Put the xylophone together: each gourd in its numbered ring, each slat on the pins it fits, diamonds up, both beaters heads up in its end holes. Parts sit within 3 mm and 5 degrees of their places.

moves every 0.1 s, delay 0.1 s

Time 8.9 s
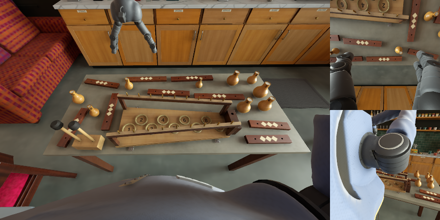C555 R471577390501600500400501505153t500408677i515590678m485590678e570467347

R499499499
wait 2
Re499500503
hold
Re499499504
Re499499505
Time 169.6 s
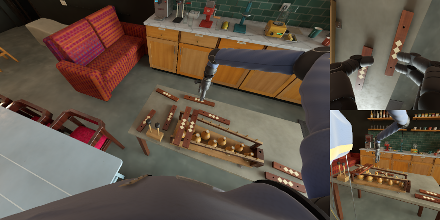C555 R581701428499600499522501597050t500463660i515535661m485535661e641569349

R509533525501506500500
R508542522501502500500
R505543514e475528509
R502535506
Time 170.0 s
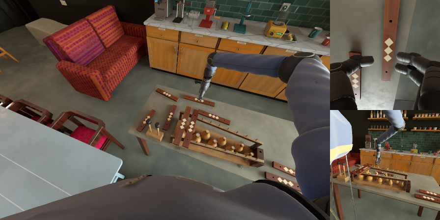C555 R585716439499600499535501594050t500463660i515535661m485535661e630581353

R501522502
R499510499
R499502498
hold
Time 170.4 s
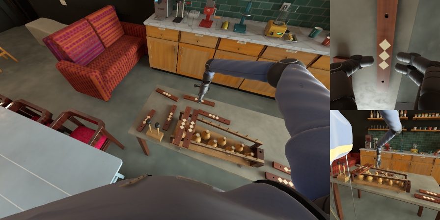C555 R586725440499600500535500594050t500463660i515535661m485535661e628584354

hold
R498504499
R498509499
R498514499
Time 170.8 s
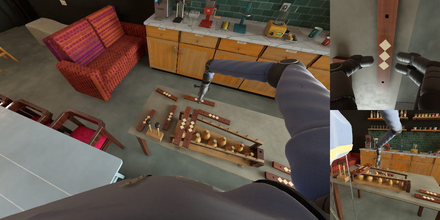C555 R586725440500600500534500594050t500463660i515535661m485535661e628585354

R499515499500500499500
R499512499
R499507499
R499503499
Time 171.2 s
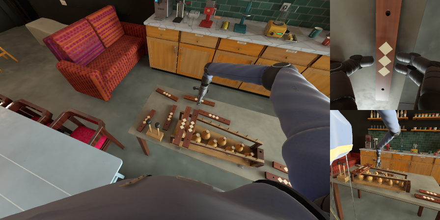C555 R586732440500600500534500594050t500463660i515535661m485535661e624589354

hold
hold
hold
R499500499t500505499i500495499m500495499
R499501499
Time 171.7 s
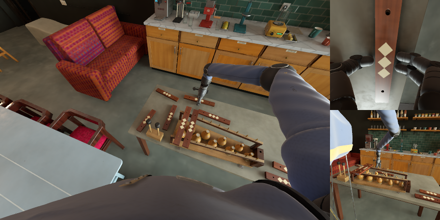C555 R586733440500600500534500594050t500463660i515535661m485535661e624590354

R499501498
Ri500495500m500495500
Ri500495500m500495500
Rt500502500i500499500m500499500
